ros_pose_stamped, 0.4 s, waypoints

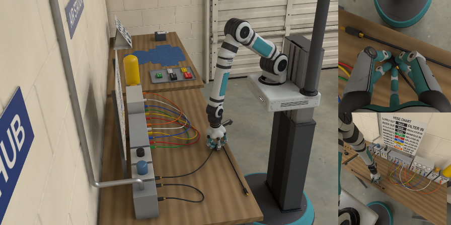R 401 136 17, -9 -14 -99, 55 82 -17, 26, tips 0 -27 145, 14 -5 142, 10 14 143, -11 15 143, -15 -5 142. Base. Camera 805 1659 1118, -9 -87 -49, -99 13 -5
pose: {position: {x: 0.4015, y: 0.1357, z: 0.0167}, orientation: {x: -0.292, y: -0.953, z: 0.079, w: 0.025}}
gripper: {position: 0.0259}
thumb: {thumb_x: 0.0000, thumb_y: -0.0273, thumb_z: 0.1452}
index: {index_x: 0.0143, index_y: -0.0046, index_z: 0.1423}
middle: {middle_x: 0.0100, middle_y: 0.0139, middle_z: 0.1434}
ring: {ring_x: -0.0110, ring_y: 0.0147, ring_z: 0.1430}
little: {little_x: -0.0153, little_y: -0.0046, little_z: 0.1422}
base: {forward: 0.0000, left: 0.0000, turn_left: 0.000}

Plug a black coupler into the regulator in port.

pose: {position: {x: 0.4048, y: 0.1397, z: 0.0249}, orientation: {x: -0.282, y: -0.921, z: 0.257, w: 0.079}}
gripper: {position: 0.0164}
thumb: {thumb_x: 0.0000, thumb_y: -0.0217, thumb_z: 0.1436}
index: {index_x: 0.0127, index_y: -0.0045, index_z: 0.1423}
middle: {middle_x: 0.0076, middle_y: 0.0104, middle_z: 0.1418}
ring: {ring_x: -0.0082, ring_y: 0.0113, ring_z: 0.1419}
little: {little_x: -0.0130, little_y: -0.0046, little_z: 0.1422}
base: {forward: 0.0002, left: 0.0001, turn_left: 0.000}
